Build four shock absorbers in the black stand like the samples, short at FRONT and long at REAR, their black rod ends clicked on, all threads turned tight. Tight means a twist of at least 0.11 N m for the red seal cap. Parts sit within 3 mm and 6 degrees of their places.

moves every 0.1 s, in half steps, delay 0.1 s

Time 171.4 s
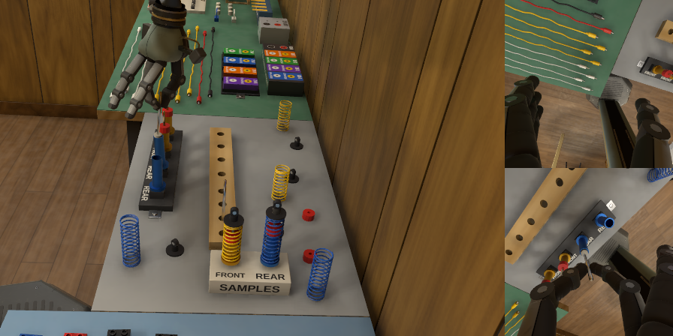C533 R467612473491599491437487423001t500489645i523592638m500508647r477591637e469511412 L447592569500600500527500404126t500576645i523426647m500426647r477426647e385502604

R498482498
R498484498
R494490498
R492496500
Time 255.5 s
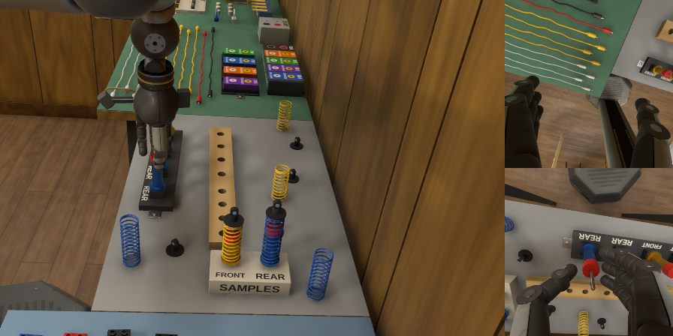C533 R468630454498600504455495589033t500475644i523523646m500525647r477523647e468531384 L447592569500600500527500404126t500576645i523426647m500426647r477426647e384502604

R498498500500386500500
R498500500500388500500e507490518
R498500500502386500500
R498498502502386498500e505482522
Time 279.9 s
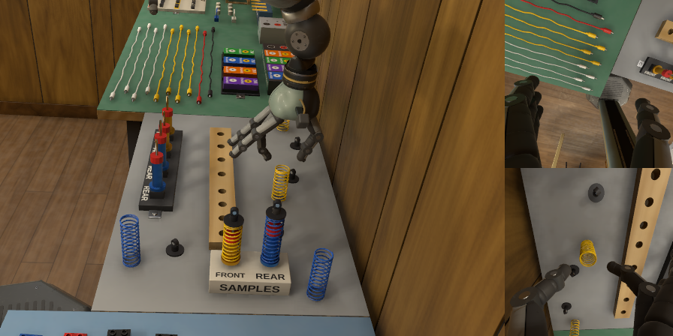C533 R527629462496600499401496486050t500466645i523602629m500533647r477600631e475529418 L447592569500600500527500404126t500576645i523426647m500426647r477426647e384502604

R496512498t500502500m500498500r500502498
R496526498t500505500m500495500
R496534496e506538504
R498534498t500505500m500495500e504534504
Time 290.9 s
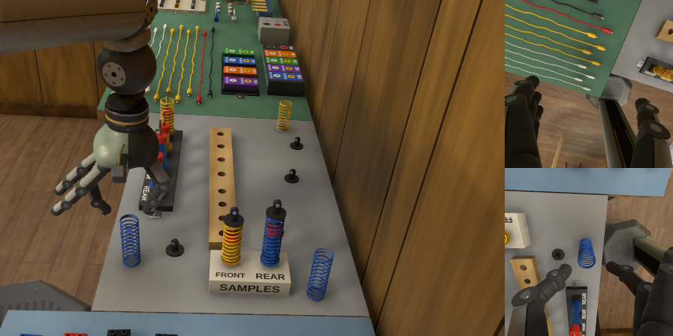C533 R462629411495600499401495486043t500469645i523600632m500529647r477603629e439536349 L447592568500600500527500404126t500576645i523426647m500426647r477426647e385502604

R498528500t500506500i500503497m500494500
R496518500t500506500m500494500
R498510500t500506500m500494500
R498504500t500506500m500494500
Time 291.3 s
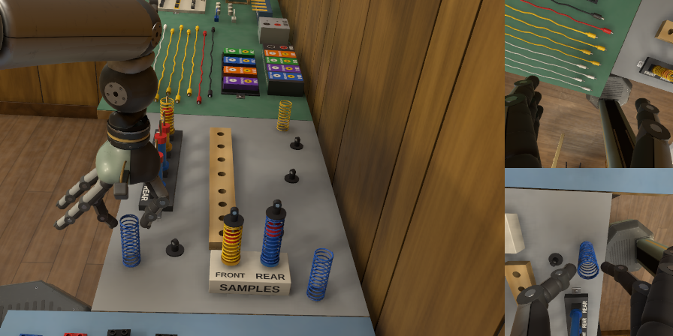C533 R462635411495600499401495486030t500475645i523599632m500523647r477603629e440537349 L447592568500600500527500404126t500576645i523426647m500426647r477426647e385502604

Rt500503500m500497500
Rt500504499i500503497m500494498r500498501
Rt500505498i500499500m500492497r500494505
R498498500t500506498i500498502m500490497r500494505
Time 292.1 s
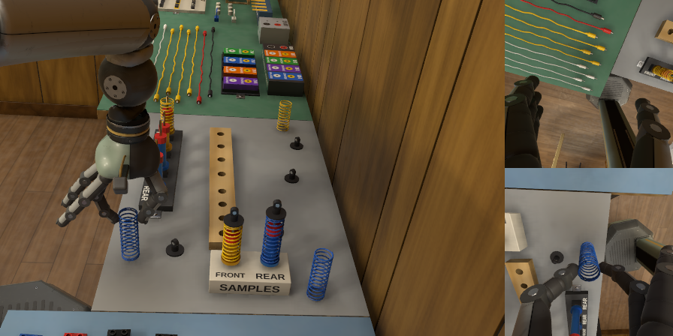C533 R462628412496600499401495486026t500477645i523595636m500521647r477593636e438535348 L447592568500600500527500404126t500576645i523426647m500426647r477426647e385502604

R501412532i500499501r500494504e515452519
R502406552500500500500e530438539
R503410574e541418560
R504418592e546406576
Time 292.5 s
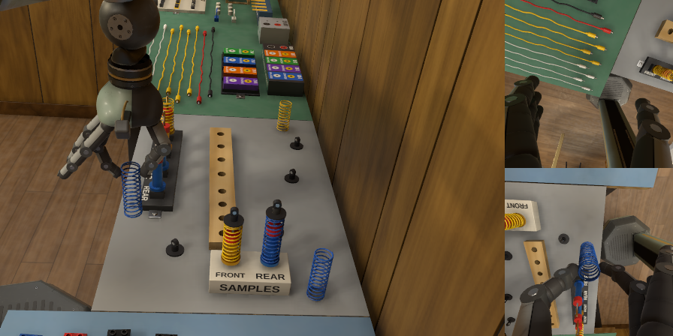C533 R463611420496600500401496486025t500478645i523594636m500521647r477588640e441527352 L447592568500600500527500404126t500576645i523426647m500426647r477426647e385502604

R505434602e548416590
R505448608e548432596
R505460614
R505470616
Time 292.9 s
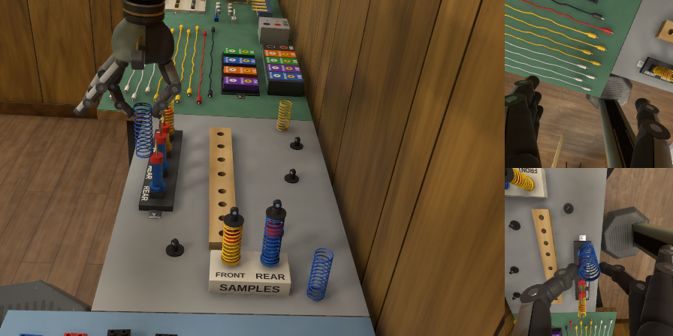C533 R465597446496600499401496486025t500478645i523594636m500521647r477588640e454506376 L447592568500600500527500404126t500576645i523426647m500426647r477426647e385502604

R505482616
R505496610e537482608
R502514592e530494593
R501530566
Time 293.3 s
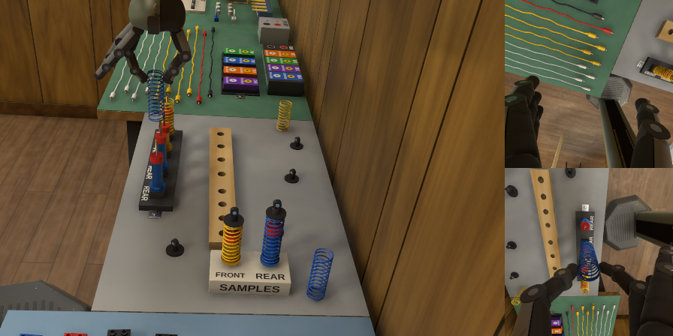C533 R466595467496600499401496486025t500478645i523594636m500521647r477587640e460501395 L447592569500600500527500404126t500576645i523426647m500426647r477426647e385502604

R500542534502500500500
R500546506
R498538496
R498524496
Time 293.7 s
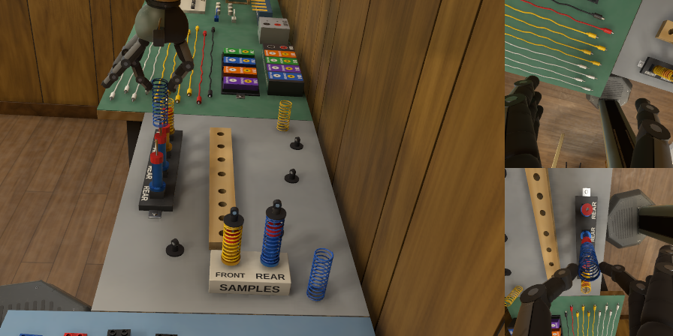C533 R466605474496600499401496486025t500478645i523594636m500521647r477587640e466506405 L447592569500600500527500404126t500576645i523426647m500426647r477426647e385502604

R498512496
R498506498
hold
hold
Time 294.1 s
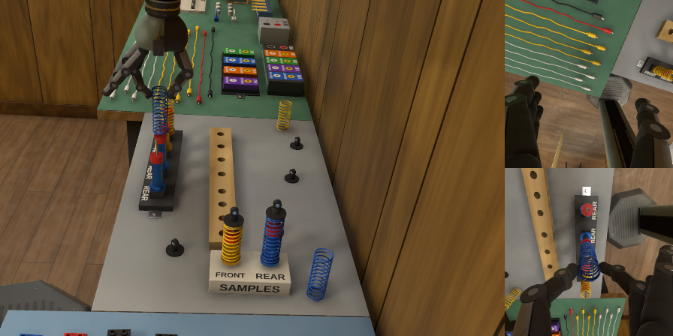C533 R466607474496600499401496486025t500478645i523594636m500521647r477587640e467507406 L447592569500600500527500404126t500576645i523426647m500426647r477426647e385502604

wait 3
R498498496
R498498494
hold
hold
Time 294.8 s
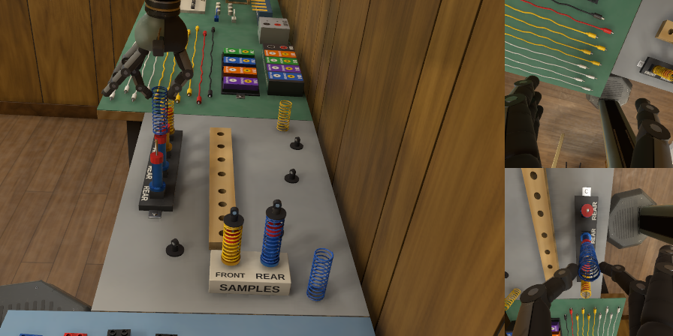C533 R466607474496600500401496486025t500478645i523594636m500521647r477587640e467507405 L447592569500600500527500404126t500576645i523426647m500426647r477426647e385502604

hold
R500500498
R502502496500500502500
R500504494
R500504496
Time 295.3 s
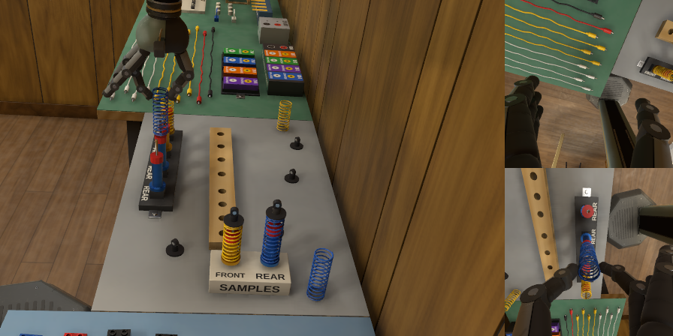C533 R467608473495600499401495486025t500478645i523594636m500521647r477587640e467508405 L447592569500600500527500404126t500576645i523426647m500426647r477426647e385502604

R500504496
R498504498
R498504498
R498506498
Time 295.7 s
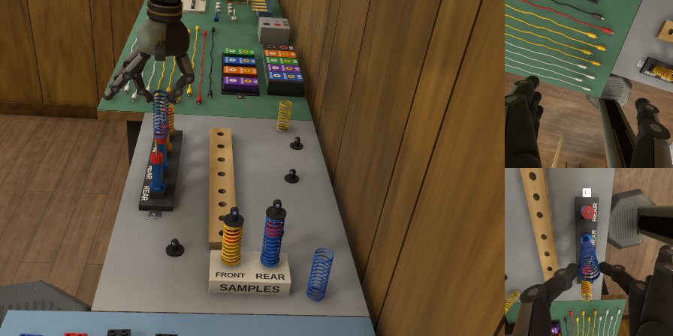C533 R467609473495600499401495486025t500478645i523594636m500521647r477587640e467509405 L447592569500600500527500404126t500576645i523426647m500426647r477426647e385502604

R498506498
R498504498
hold
hold
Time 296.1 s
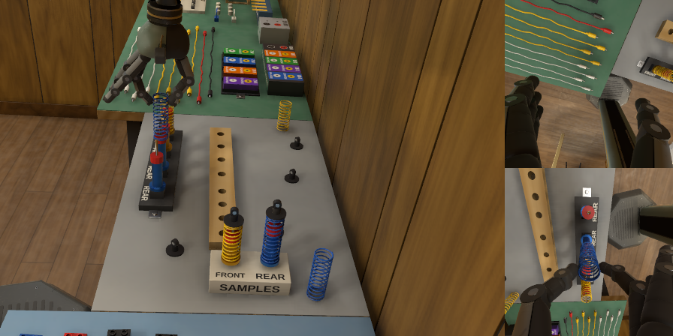C533 R467610473495600499401495486025t500478645i523594636m500521647r477587640e468509405 L447592569500600500527500404126t500576645i523426647m500426647r477426647e385502604

hold
R498510498
R498522498
R498532498
R498538498e509518512
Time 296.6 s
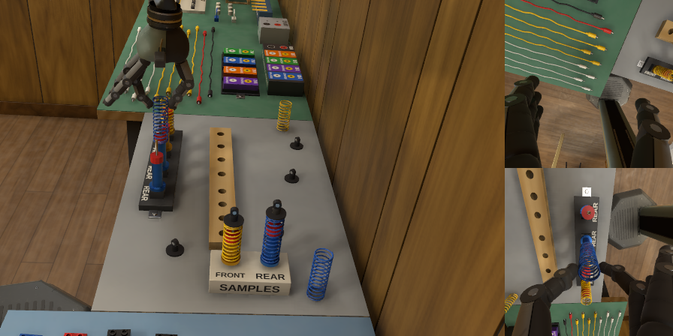C533 R467612473495600499401495486025t500478645i523594636m500521647r477587640e468511405 L447592569500600500527500404126t500576645i523426647m500426647r477426647e385502604

R498540498
R498538498
R498532500
R498526498
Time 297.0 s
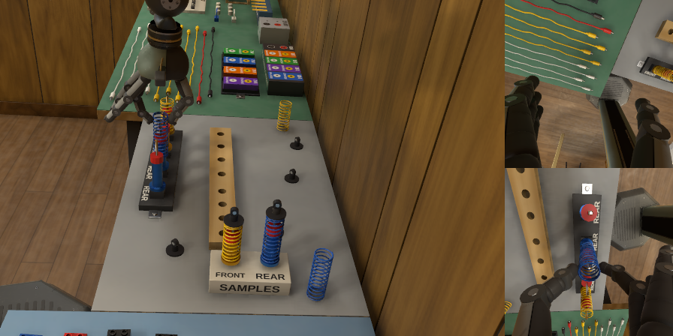C533 R467621473495600499401495486025t500478645i523594636m500521647r477587640e470515407 L447592569500600500527500404126t500576645i523426647m500426647r477426647e384502604

R498518498
R498512498
hold
R498500498
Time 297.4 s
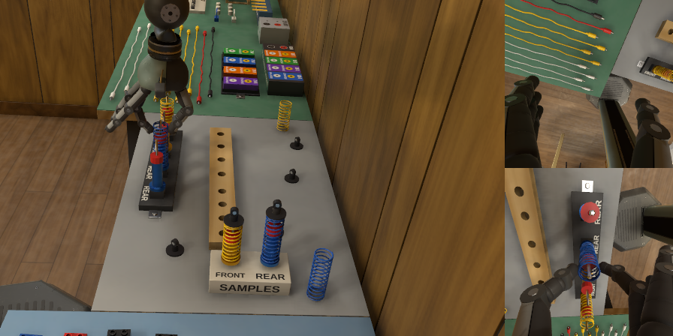C533 R467626473495600499401495486025t500478645i523594636m500521647r477587640e472518408 L447592569500600500527500404126t500576645i523426647m500426647r477426647e384502604

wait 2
R498500498t500503499m500495499
Rt500499500m500499500
Rm500501500
Rt500499500
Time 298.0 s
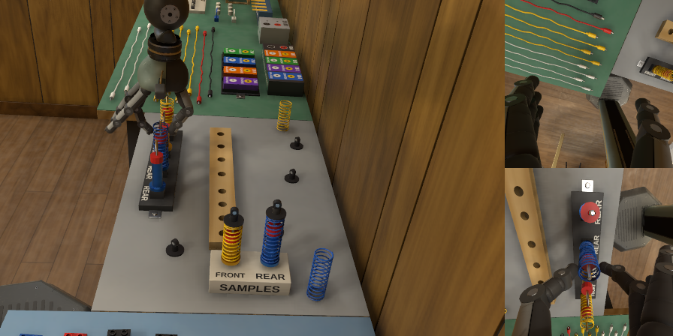C533 R467626473495600499401495486028t500476645i523594636m500522647r477587640e472518408 L447592569500600500527500404126t500576645i523426647m500426647r477426647e384502604

Rt500499500m500501500
R498496498t500498500m500501500
R498480498t500495500i500501500m500505500r500501499
R500462498500502500500t500492500i500504497m500508500r500508495
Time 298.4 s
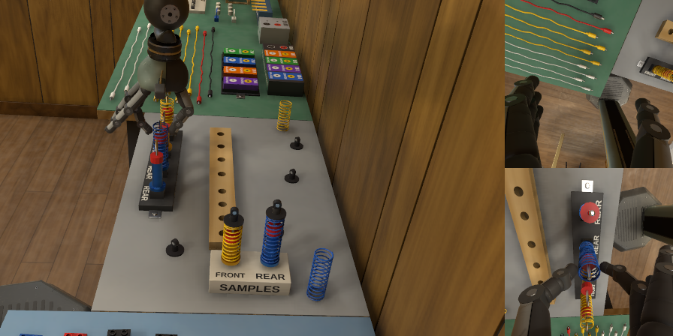C533 R467624473495600499401495486031t500475645i523594636m500523647r477587640e471518408 L447592569500600500527500404126t500576645i523426647m500426647r477426647e384502604

R508444490500506500500t500490499i500505496m500510499r500511492
R521434475500510500500r500511492e478462467
R544442452500520500500t500496500i500504496r500508494
R565456429500530500500t500498500i500504496
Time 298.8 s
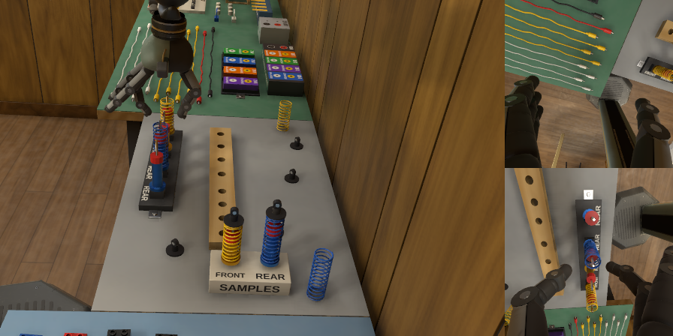C533 R472612468495600500400495495049t500466645i523599633m500533647r477600632e467511400 L446592569500600500527500404126t500576645i523426647m500426647r477426647e384502604

R578470416500538500500r500503497
R582478412500544500500i500503498
R580484412498548500500r500503497e480504447
R578488414498552498500i500504496r500503498
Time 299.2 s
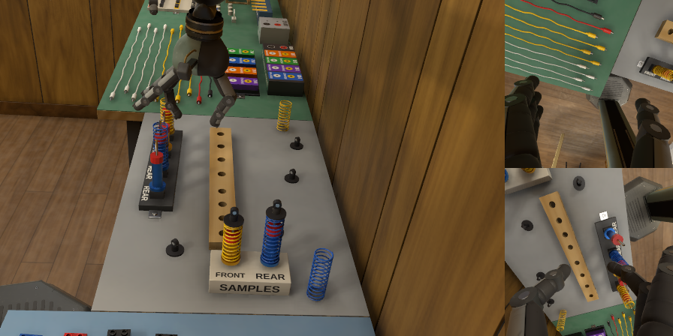C533 R487607452495600502403494522050t500465645i523599633m500533646r477599632e463512387 L447592568500600500527500404126t500576645i523426647m500426647r477426647e384502604

R578492416498554498500i500503497
R580496414498556498500r500503497
R580500412498556498500
R580504416498554498500r500501499e500510492
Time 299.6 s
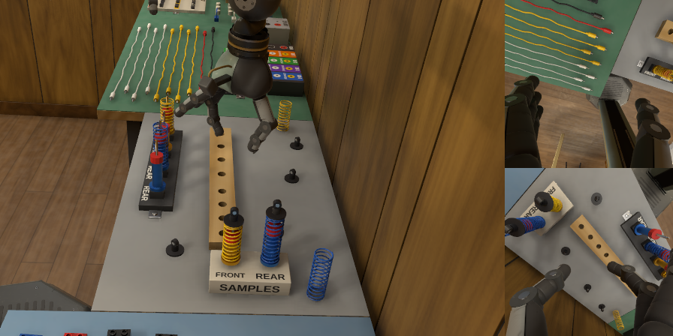C533 R507606431496600503423495563050t500465645i523602629m500533646r477602629e459516377 L447592568500600500527500404126t500576645i523426647m500426647r477426647e384502604

R580508416498554500500
R578512416500552498500
R576522416498550498500
R574530419498548498500
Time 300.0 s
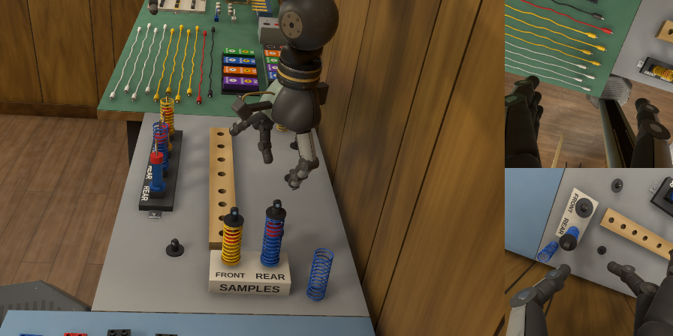C533 R525609412497600504454495589050t500465645i523602629m500533646r477603629e461520378 L447592568500600500527500404126t500576645i523426647m500426647r477426647e384502604

R565538429498540498500
R555544441500532498500
R538546460500522498500
R523546473498516498500
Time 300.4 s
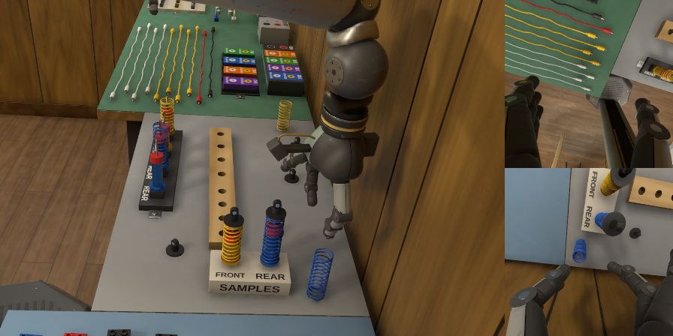C533 R536617400498600505476495597050t500465645i523602629m500533646r477603629e465526382 L447592568500600500527500404126t500576645i523426647m500426647r477426647e384502604

R509538488498510498500
R502526496500506498500
R500512500
R498502500500502500500
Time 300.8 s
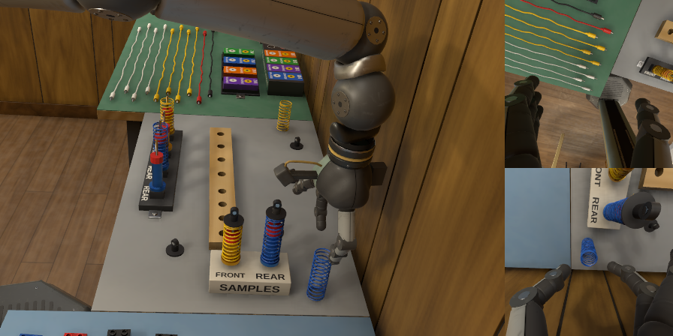C533 R539625397499600504483496598050t500465645i523602629m500533646r477603629e468532384 L447592568500600500527500404126t500576645i523426647m500426647r477426647e384502604

hold
hold
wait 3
R496498502
hold
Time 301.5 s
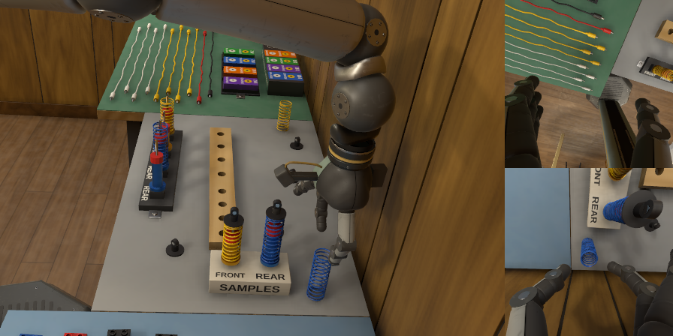C533 R539625397499600504483496599050t500465645i523602629m500533646r477603629e468532384 L447592568500600500527500404126t500576645i523426647m500426647r477426647e384502604

hold
hold
R496510502t500504500m500497500
R496524504t500505500m500495500
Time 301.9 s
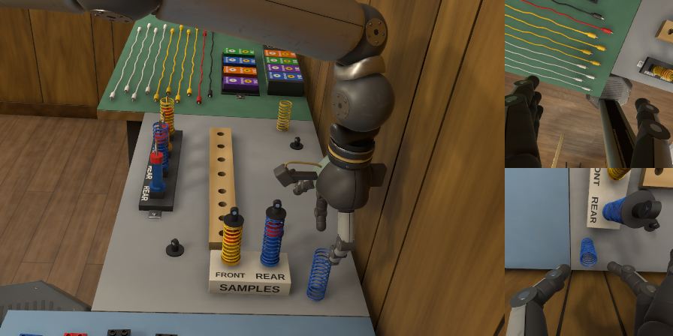C533 R539626397499600504483496599050t500466645i523602629m500533646r477603629e468532384 L447592568500600500527500404126t500576645i523426647m500426647r477426647e384502604

R496532502t500505500
R496532502t500505500m500495500
R496526502t500505500m500495500
R496518500t500505500m500495500
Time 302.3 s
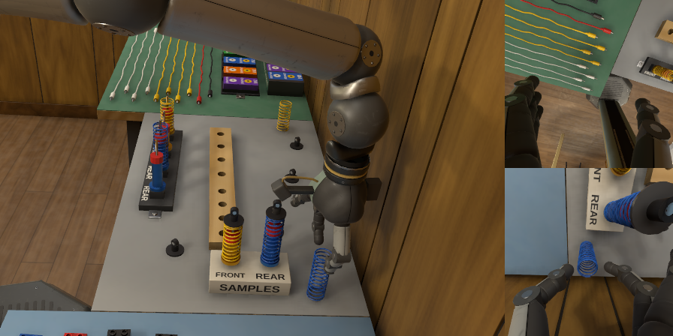C533 R539633398499600504483496599040t500470645i523602629m500528646r477603629e469535384 L447592568500600500527500404126t500576645i523426647m500426647r477426647e384502604

R496508500t500505500m500495500
R498502500t500505500m500495500
Rt500505500m500495500
Rt500505500m500495500
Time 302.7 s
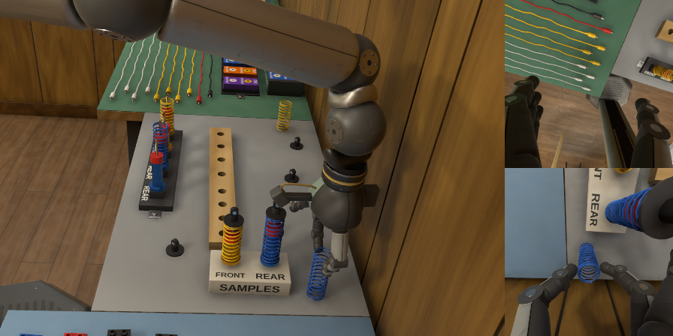C533 R539635398499600504483496599029t500476645i523602629m500522646r477603629e469537384 L447592568500600500527500404126t500576645i523426647m500426647r477426647e384502604

Rt500501500m500499500
R496496500t500503499i500498502m500494498r500497502
R496482500500498500500t500504498i500494505m500493497r500494505
R496464500t500505499m500492498r500494505
R496444502500496498500i500494505r500494504
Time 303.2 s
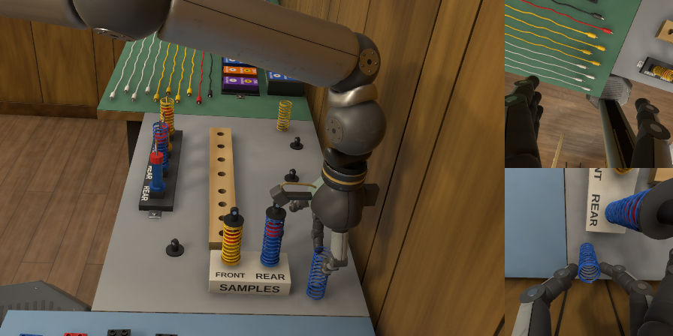C533 R539632398499600504482496598026t500477645i523599632m500521646r477599632e468535384 L447592568500600500527500404126t500576645i523426647m500426647r477426647e384502604

R494426502500492500500t500505499i500494505r500494505
R490406506500488500500i500493505r500494504
R483392513500486500500i500495503r500495503
R475388517500484500500i500498501r500494504e484436503
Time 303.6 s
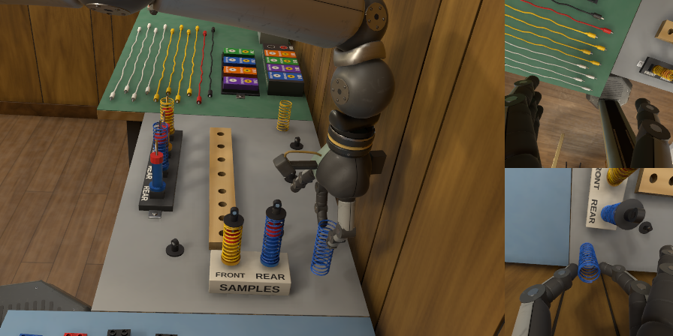C533 R537615399499600504476496597026t500477645i523592638m500521647r477592637e465525382 L447592568500600500527500404126t500576645i523426647m500426647r477426647e384502604

R467388524500482502500i500497502r500496503
R456392534498478502500e476434505
R444400545498478500500e468428503
R432416553500478500500e462430498
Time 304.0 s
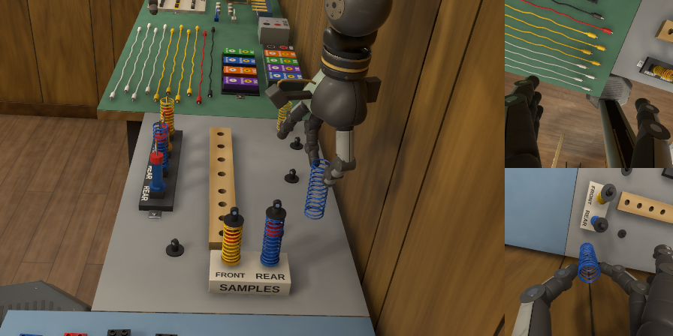C533 R530592405499600504462496592026t500477645i523589640m500521647r477588640e459510381 L447592568500600500527500404126t500576645i523426647m500426647r477426647e384502604

R421432560500476502500e462440496
R415452566500476502500e468456493
R409468572500476502500e468460495
R405486574502476502500e472470495
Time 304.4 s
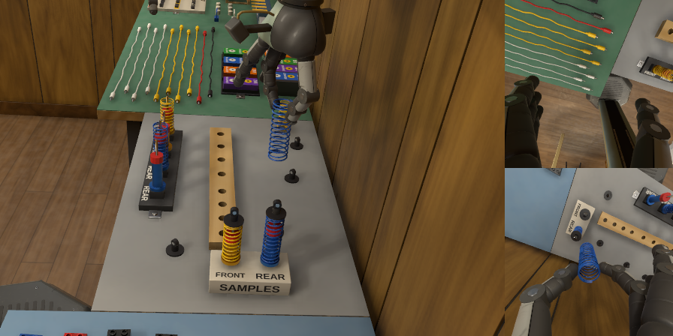C533 R515579417498600503448497585026t500477645i523588640m500521647r477587641e452501378 L446592568500600500527500404126t500576645i523426647m500426647r477426647e385502604

R403498576502476502500e482484495
R405512576502476502500e496496496
R405522574500476500500e504500504
R409534572500480500500e511504512
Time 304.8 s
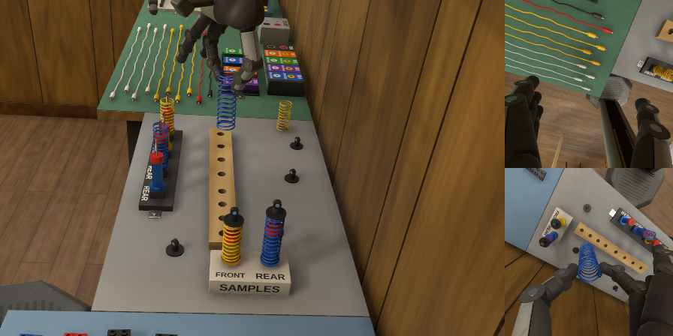C533 R493579435498600503432496573026t500477645i523588640m500521647r477587641e447496377 L447592568500600500527500404126t500576645i523426647m500426647r477426647e385502604

R409542572502482502500e517506519
R417546566502482502500e529516521
R425552557502484502500
R442560545502490502500
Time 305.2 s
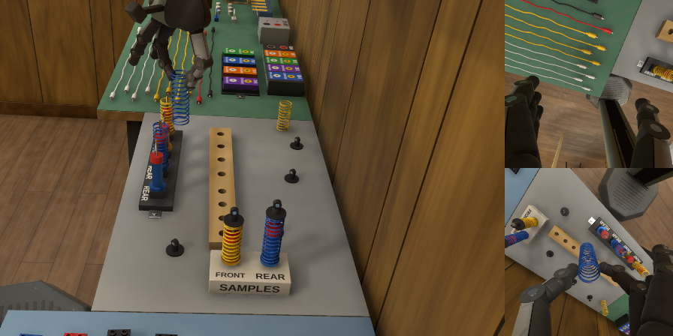C533 R474589450497600502422497563026t500477645i523588640m500521647r477587641e452499382 L447592569500600500527500404126t500576645i523426647m500426647r477426647e385502604

R459562532502494502500
R479558515
R490550502502498500500
R496536498
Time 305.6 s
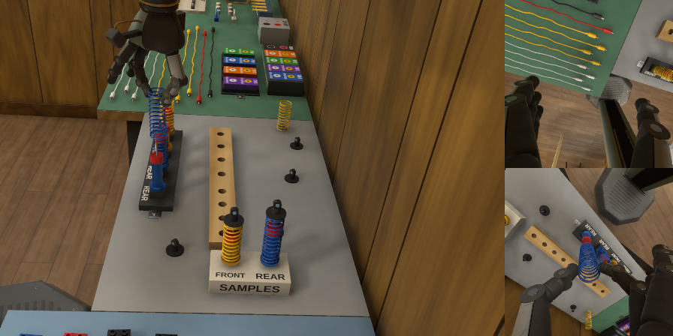C533 R467602456496600502420496559026t500477645i523588640m500521647r477587641e458504386 L447592569500600500527500404126t500576645i523426647m500426647r477426647e385502604

R498524498e508508506
R500512500
R498504500
hold
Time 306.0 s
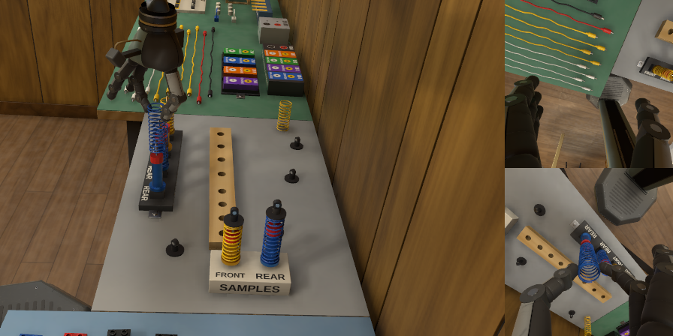C533 R467607456497600502419496559026t500477645i523588640m500521647r477587641e459505387 L447592568500600500527500404126t500576645i523426647m500426647r477426647e385502604

hold
R500498498
hold
hold
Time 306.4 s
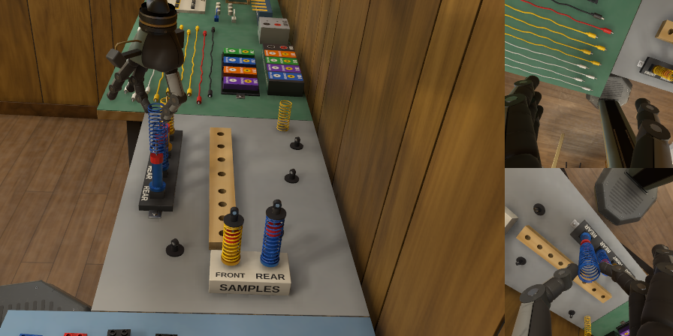C533 R468607456497600502419496559026t500477645i523588640m500521647r477587641e459505387 L447592569500600500527500404126t500576645i523426647m500426647r477426647e385502604

hold
R498500498
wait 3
R498500496500500502500
R498502494
R498504492502500502500
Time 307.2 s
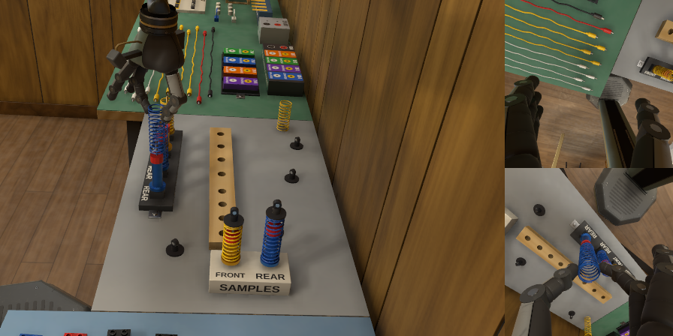C533 R468607456496600503419495559026t500477645i523588640m500521647r477587641e459505387 L447592569500600500527500404126t500576645i523426647m500426647r477426647e385502604

R498506494502500502500
R498506496
R498506498
R498506500
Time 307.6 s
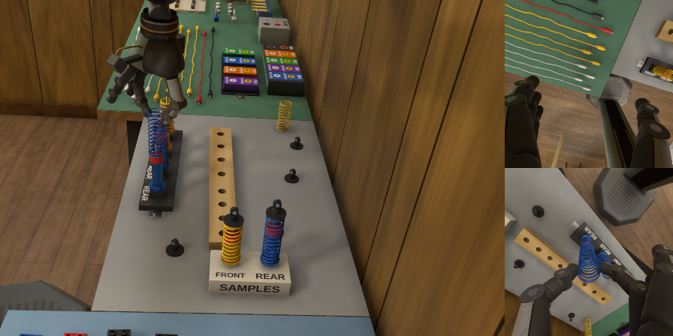C533 R467609455495600503420494559026t500477645i523588640m500521647r477587641e460507385 L447592568500600500527500404126t500576645i523426647m500426647r477426647e385502604

R498506500
R498504498
R498504498
hold
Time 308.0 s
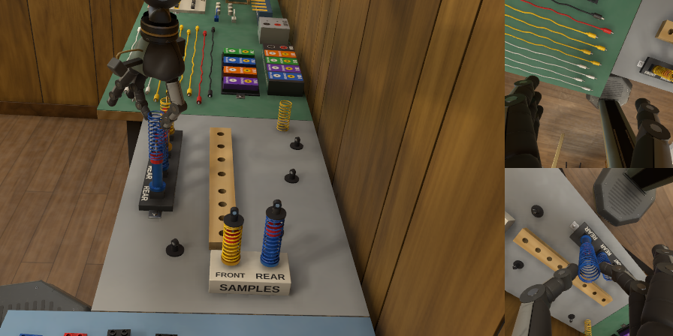C533 R467610455495600503420494559026t500477645i523588640m500521647r477587641e460508385 L447592569500600500527500404126t500576645i523426647m500426647r477426647e385502604

hold
hold
R498508500
R498520500
R498532498
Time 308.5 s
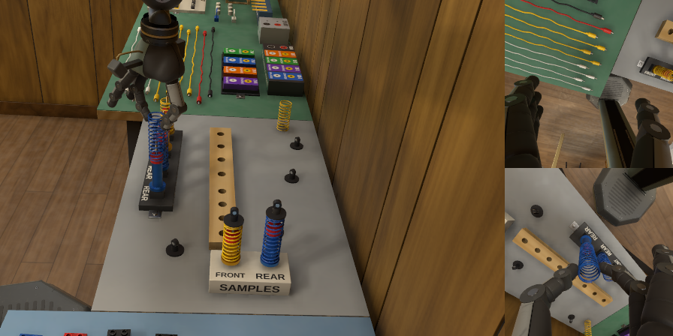C533 R467612455495600503420494559026t500477645i523588640m500521647r477587641e461509386 L447592569500600500527500404126t500576645i523426647m500426647r477426647e385502604

R498538498
R498540498
R498538498e518540501
R498534498e516540501
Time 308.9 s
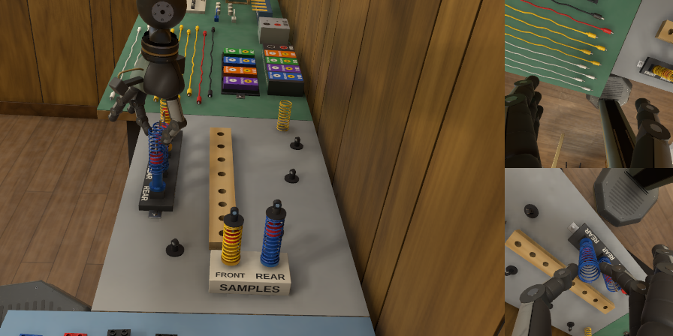C533 R468620455495600503419494559026t500477645i523588640m500521647r477587641e465515387 L447592569500600500527500404126t500576645i523426647m500426647r477426647e385502604

R498526498
R498518500
R498512500
hold
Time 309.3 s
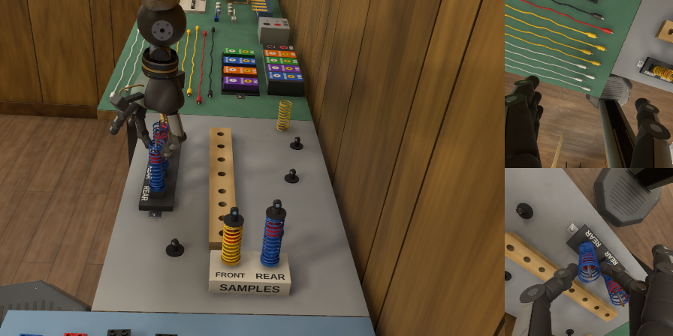C533 R467626455495600503419494559026t500477645i523588640m500521647r477587641e466519388 L447592568500600500527500404126t500576645i523426647m500426647r477426647e385502604

hold
hold
R498500498t500504499m500495499
R498502498t500501500m500498500
Rt500499500m500501500
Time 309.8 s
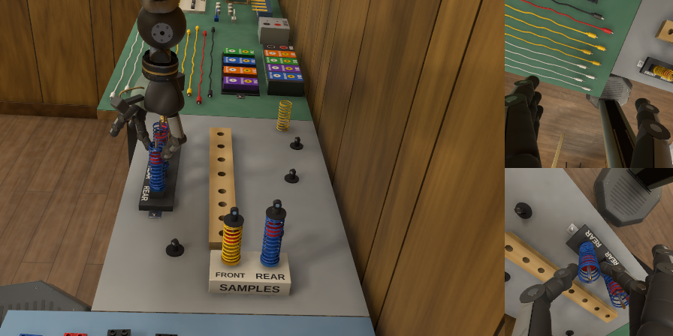C533 R468626455495600503419494559026t500477645i523588640m500521647r477587641e466519388 L447592569500600500527500404126t500576645i523426647m500426647r477426647e385502604

R498498500
R498498500t500499500m500501500
R498496500t500498500
R498480498t500496500m500503500
R500460496t500493500i500505497m500506500r500505497
